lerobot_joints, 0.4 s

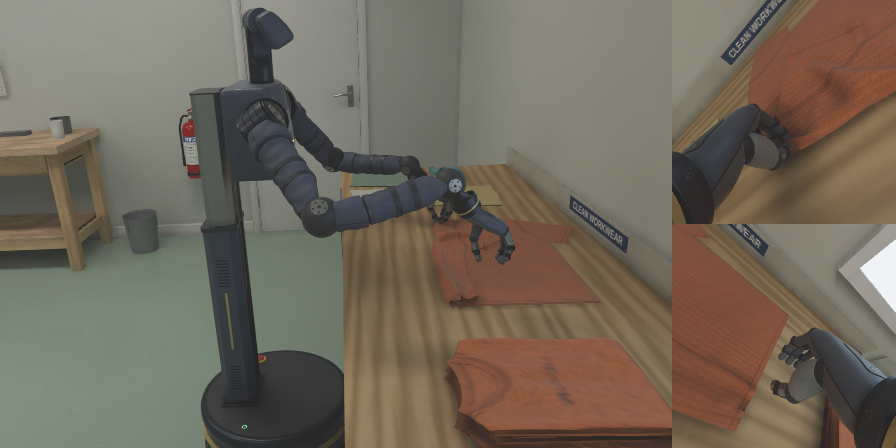R joints 37 47 -24 82 46 -66 12, 630 -406 933, 0 0 -100, 100 -1 0, 34, tips 15 22 124, 21 71 125, 4 71 125, -12 72 122, -28 74 109. L joints 33 29 -42 85 27 -60 26, 610 185 817, 0 0 -100, -98 19 0, 0, tips 16 -44 121, 20 -58 125, 4 -58 124, -12 -55 122, -28 -56 109. Torso joints 748. Base. Camera 277 -1660 1490, -2 94 -34, 100 0 -4
{"right_j1.pos": 36.5, "right_j2.pos": 46.8, "right_j3.pos": -24.4, "right_j4.pos": 81.8, "right_j5.pos": 45.8, "right_j6.pos": -66.5, "right_j7.pos": 11.7, "right_grip.pos": 35, "right_thumb_x.pos": 14.7, "right_thumb_y.pos": 22.3, "right_thumb_z.pos": 124.4, "right_index_x.pos": 21.2, "right_index_y.pos": 71.0, "right_index_z.pos": 125.1, "right_middle_x.pos": 4.2, "right_middle_y.pos": 71.4, "right_middle_z.pos": 125.4, "right_ring_x.pos": -12.4, "right_ring_y.pos": 71.8, "right_ring_z.pos": 121.8, "right_little_x.pos": -27.6, "right_little_y.pos": 73.9, "right_little_z.pos": 109.1, "left_j1.pos": 32.8, "left_j2.pos": 29.4, "left_j3.pos": -42.2, "left_j4.pos": 85.0, "left_j5.pos": 27.0, "left_j6.pos": -59.5, "left_j7.pos": 25.8, "left_grip.pos": 0, "left_thumb_x.pos": 15.8, "left_thumb_y.pos": -43.7, "left_thumb_z.pos": 121.5, "left_index_x.pos": 20.4, "left_index_y.pos": -57.6, "left_index_z.pos": 124.5, "left_middle_x.pos": 4.0, "left_middle_y.pos": -57.7, "left_middle_z.pos": 124.0, "left_ring_x.pos": -12.4, "left_ring_y.pos": -54.6, "left_ring_z.pos": 121.8, "left_little_x.pos": -28.0, "left_little_y.pos": -56.5, "left_little_z.pos": 109.2, "t1.pos": 747.5, "forward.pos": 0.0, "left.pos": 0.0, "turn_left.pos": 0.0}

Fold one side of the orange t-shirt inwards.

{"right_j1.pos": 36.5, "right_j2.pos": 46.8, "right_j3.pos": -24.4, "right_j4.pos": 81.9, "right_j5.pos": 45.8, "right_j6.pos": -66.5, "right_j7.pos": 11.7, "right_grip.pos": 35, "right_thumb_x.pos": 14.8, "right_thumb_y.pos": 22.1, "right_thumb_z.pos": 124.4, "right_index_x.pos": 20.8, "right_index_y.pos": 70.9, "right_index_z.pos": 125.0, "right_middle_x.pos": 4.2, "right_middle_y.pos": 71.5, "right_middle_z.pos": 125.4, "right_ring_x.pos": -12.4, "right_ring_y.pos": 71.5, "right_ring_z.pos": 121.7, "right_little_x.pos": -27.6, "right_little_y.pos": 74.1, "right_little_z.pos": 109.1, "left_j1.pos": 31.8, "left_j2.pos": 30.6, "left_j3.pos": -41.4, "left_j4.pos": 88.0, "left_j5.pos": 26.3, "left_j6.pos": -61.4, "left_j7.pos": 27.7, "left_grip.pos": 0, "left_thumb_x.pos": 16.2, "left_thumb_y.pos": -48.9, "left_thumb_z.pos": 119.4, "left_index_x.pos": 20.5, "left_index_y.pos": -52.5, "left_index_z.pos": 122.9, "left_middle_x.pos": 4.1, "left_middle_y.pos": -56.8, "left_middle_z.pos": 123.7, "left_ring_x.pos": -12.4, "left_ring_y.pos": -54.6, "left_ring_z.pos": 121.8, "left_little_x.pos": -27.9, "left_little_y.pos": -56.4, "left_little_z.pos": 109.2, "t1.pos": 747.5, "forward.pos": -0.2, "left.pos": 0.0, "turn_left.pos": 0.0}
